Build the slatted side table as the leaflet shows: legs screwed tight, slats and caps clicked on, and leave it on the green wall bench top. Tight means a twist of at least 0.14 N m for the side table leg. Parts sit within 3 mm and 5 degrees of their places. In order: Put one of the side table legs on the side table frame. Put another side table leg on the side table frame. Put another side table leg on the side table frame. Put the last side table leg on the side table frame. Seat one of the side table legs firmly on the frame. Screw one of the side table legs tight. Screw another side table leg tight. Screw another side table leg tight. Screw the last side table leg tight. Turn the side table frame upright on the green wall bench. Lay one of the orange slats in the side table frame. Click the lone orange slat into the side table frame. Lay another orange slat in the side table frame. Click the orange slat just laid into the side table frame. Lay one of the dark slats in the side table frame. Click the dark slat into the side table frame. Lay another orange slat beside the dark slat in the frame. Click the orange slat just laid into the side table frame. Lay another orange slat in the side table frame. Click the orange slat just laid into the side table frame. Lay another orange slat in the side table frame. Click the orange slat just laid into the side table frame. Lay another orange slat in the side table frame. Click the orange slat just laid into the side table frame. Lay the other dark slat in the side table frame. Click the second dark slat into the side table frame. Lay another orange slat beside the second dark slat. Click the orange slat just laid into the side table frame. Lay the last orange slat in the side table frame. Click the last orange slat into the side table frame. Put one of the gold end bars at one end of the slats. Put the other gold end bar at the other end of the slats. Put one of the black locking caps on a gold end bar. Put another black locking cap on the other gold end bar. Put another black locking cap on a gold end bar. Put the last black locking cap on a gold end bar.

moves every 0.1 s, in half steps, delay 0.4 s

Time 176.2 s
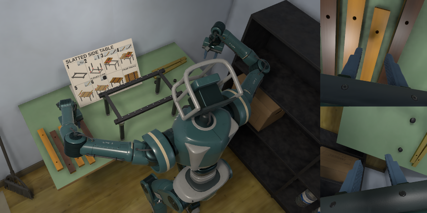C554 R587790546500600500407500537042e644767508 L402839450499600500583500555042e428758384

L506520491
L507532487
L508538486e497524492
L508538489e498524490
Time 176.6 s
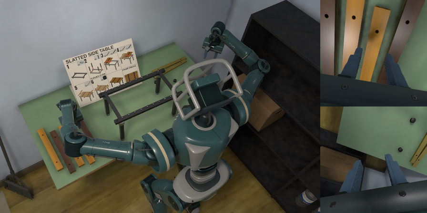C554 R587790546500600500407500537042e644767508 L402840450500600500583500555042e428758385

L504536493501498499500
L501528499
L501522501
L501514501
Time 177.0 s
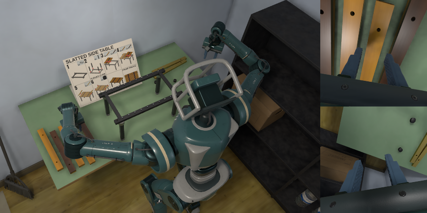C554 R587790546500600500407500537042e644767508 L403845448500600500583500555042e428761384

hold
hold
hold
L500500500500500500460
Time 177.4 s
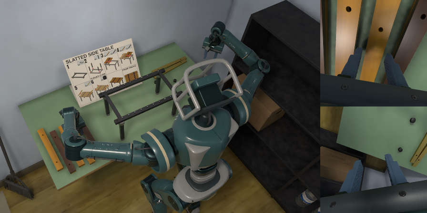C554 R587790546500600500407500537042e644767508 L404852447500600500583500556042e428764384

L500500500500500500460
L500500500500500500464
hold
L500488500
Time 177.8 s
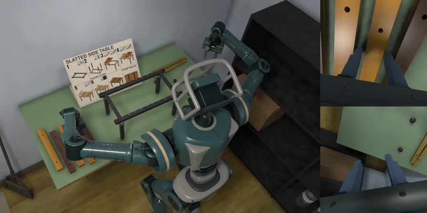C554 R587790546500600500407500537042e644767508 L404852447500600500583500556041e428765384

L500464500
L504432504
L511400508
L524384515
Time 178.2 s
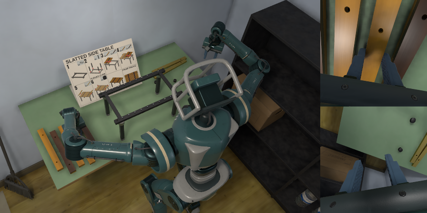C554 R587790546500600500407500537042e644767508 L404852447500600500583500556031e428765384

L537380522499502499500
L550384529e506454506
L560390536
L567398540499502501500
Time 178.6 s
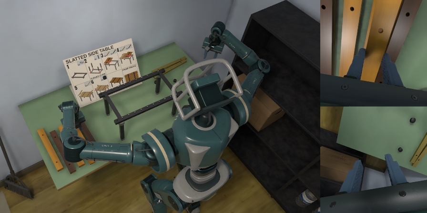C554 R587790546500600500407500537042e644767508 L405836448500600501583500556031e428760380

L576404545
L583414550
L589420555499502499500
L591428558e524452562
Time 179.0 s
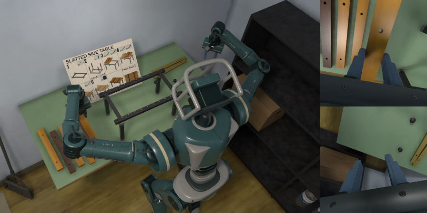C554 R587790546500600500407500537042e644766508 L416813454500600500583499555031e429751380

L597436561
L599446562
L600454563500502500500
L604462565
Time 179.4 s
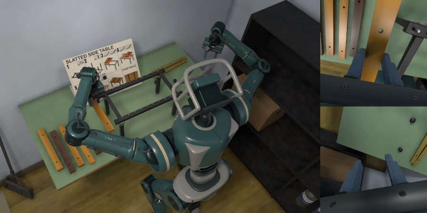C554 R587790546500600500407500537042e644766508 L434795465500600500584500554031e431743389

L609468569501502499500e551468580
L609478569501502499500
L610486570
L607498570500502500500
